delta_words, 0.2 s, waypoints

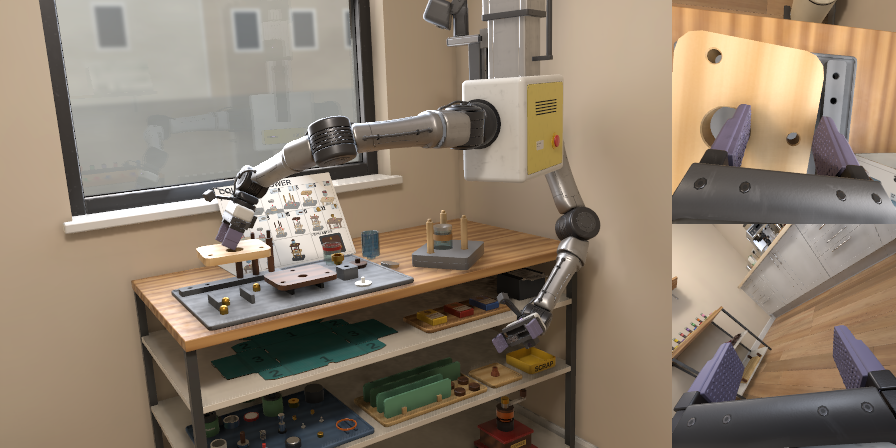R 426 662 1563, -56 -5 -82, -72 52 46, 94. L -318 377 1660, -47 86 -19, -39 0 92, 65. Base. Camera 1344, -1 21 98, 100 6 0

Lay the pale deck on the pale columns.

R right 0 L right 27 up 34 away 30 cw 8 close 9 B500500500
